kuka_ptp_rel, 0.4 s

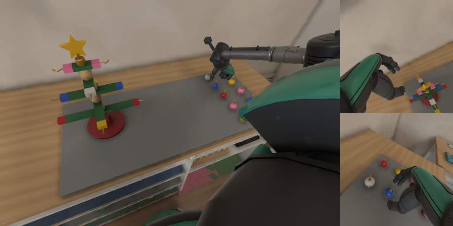R joints 77 82 -98 77 49 -63 124, 434 -683 97, 27 -7 -96, -24 -97 0, 48, tips 15 15 124, 24 78 126, 6 78 126, -10 40 66, -21 39 59. L joints 110 -8 -34 41 48 -96 27, 588 -69 576, -5 -21 -98, -96 29 -1, 42, tips 15 -18 124, 24 -75 125, 6 -76 125, -10 -40 66, -21 -39 60. Torso joints 285. Base. Head -40 46. Camera 97 -53 576, 47 -45 -76, -64 -76 5

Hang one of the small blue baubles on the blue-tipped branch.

R: PTP_REL {A1 -2.30, A2 -2.50, A3 -0.50, A4 -5.86, A5 1.50, A6 2.75, A7 1.62}
L: PTP_REL {A1 -0.05, A2 -0.01, A3 -0.02, A4 0.07, A5 -0.02, A6 -0.01, A7 0.04}
L: GRIP(41.9)
